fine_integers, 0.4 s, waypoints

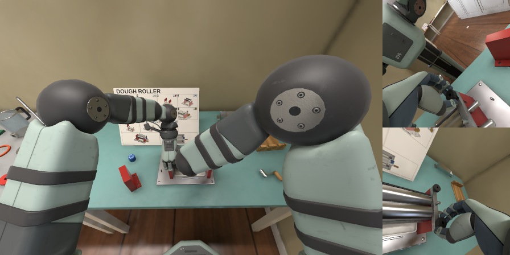R 422 -85 979, -1 0 -100, 71 -70 0, 18, tips 13 24 104, 20 55 105, 5 54 105, -8 36 47. L 426 81 979, 0 -1 -100, 100 8 0, 18, tips 13 -24 104, 21 -55 105, 5 -54 105, -8 -36 47. Base. Camera 136 -1 1481, 70 -1 -72, -2 -100 0
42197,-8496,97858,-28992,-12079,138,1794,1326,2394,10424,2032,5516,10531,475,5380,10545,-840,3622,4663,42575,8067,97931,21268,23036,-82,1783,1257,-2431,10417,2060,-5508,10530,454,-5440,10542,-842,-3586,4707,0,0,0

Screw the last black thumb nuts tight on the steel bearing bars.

42234,-8532,97917,-26029,-17598,167,2141,1332,2214,10443,2071,5719,10551,465,5592,10552,-838,3625,4655,42628,8079,97982,16192,26857,-105,2097,1294,-2234,10433,2136,-5712,10553,455,-5606,10565,-839,-3514,4726,19,-24,-3
